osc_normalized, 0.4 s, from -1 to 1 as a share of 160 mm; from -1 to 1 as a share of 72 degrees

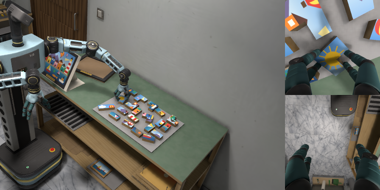R 461 -191 290, 0 0 -100, 0 100 0, 112, tips 19 -66 131, 19 66 131, -19 66 131, -19 -66 131. L 530 501 37, 0 0 -100, -53 -85 0, 54, tips 18 35 131, 19 -36 131, -19 -36 131, -19 36 131. Base. Camera 1455 -839 1301, -39 70 -59, 81 57 15

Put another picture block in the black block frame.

[0.000, 0.002, 0.000, 0.000, 0.000, 0.000, -1.00, 0.000, 0.000, 0.000, 0.000, 0.000, 0.000, 0.000, 0.000, 0.000, 0.000, 0.000, 0.000, -0.003, 0.001, 0.155, 0.000, 0.000, 0.000, 0.29, 0.000, 0.000, 0.000, 0.000, 0.000, 0.000, 0.000, 0.000, 0.000, 0.000, 0.000, 0.000, 0.000, 0.000, 0.000]
